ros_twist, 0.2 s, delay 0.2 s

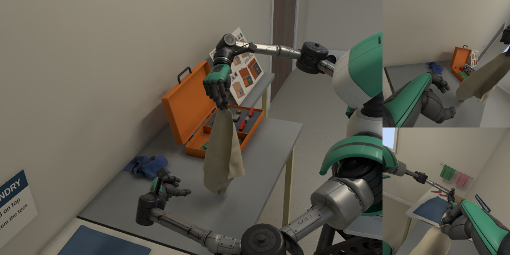R 487 -25 1180, -25 33 -91, 8 94 32, 0, tips 14 40 125, 24 48 125, 6 50 126, -10 43 56, -22 42 51. L 541 208 1007, -41 -77 -48, -88 47 1, 42, tips 15 -18 125, 23 -75 126, 6 -75 125, -10 -40 66, -22 -39 60. Base. Camera 23 1115 1838, 39 -76 -51, -90 -42 -6

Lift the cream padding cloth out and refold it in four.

right_twist: {linear: {x: -0.006, y: 0.014, z: -0.001}, angular: {x: 0.17, y: -0.15, z: 0.52}}
right_gripper: {position: 0.000}
right_thumb: {thumb_x: 0.000, thumb_y: 0.000, thumb_z: 0.000}
right_index: {index_x: 0.000, index_y: 0.000, index_z: 0.000}
right_middle: {middle_x: 0.000, middle_y: 0.000, middle_z: 0.000}
right_ring: {ring_x: 0.000, ring_y: 0.000, ring_z: 0.000}
right_little: {little_x: 0.000, little_y: 0.000, little_z: 0.000}
left_twist: {linear: {x: 0.010, y: -0.011, z: -0.014}, angular: {x: -0.04, y: 0.03, z: -0.21}}
left_gripper: {position: 0.041}
left_thumb: {thumb_x: 0.000, thumb_y: 0.000, thumb_z: 0.000}
left_index: {index_x: 0.000, index_y: 0.000, index_z: 0.000}
left_middle: {middle_x: 0.000, middle_y: 0.000, middle_z: 0.000}
left_ring: {ring_x: 0.000, ring_y: 0.000, ring_z: 0.000}
left_little: {little_x: 0.000, little_y: 0.000, little_z: 0.000}
cmd_vel: {linear: {x: 0.000, y: 0.000}, angular: {z: 0.00}}
